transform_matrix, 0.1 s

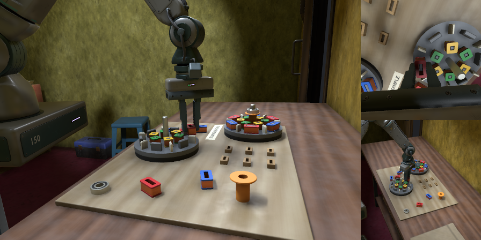R 537 13 866, -1 0 -100, -95 -30 1, 20. Camera 579 -613 1042, -10 96 -25, 99 9 -5
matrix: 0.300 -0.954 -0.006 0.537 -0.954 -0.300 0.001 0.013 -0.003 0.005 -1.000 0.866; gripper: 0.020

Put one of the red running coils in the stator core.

matrix: 0.299 -0.954 -0.005 0.537 -0.954 -0.299 0.002 0.013 -0.003 0.004 -1.000 0.863; gripper: 0.000
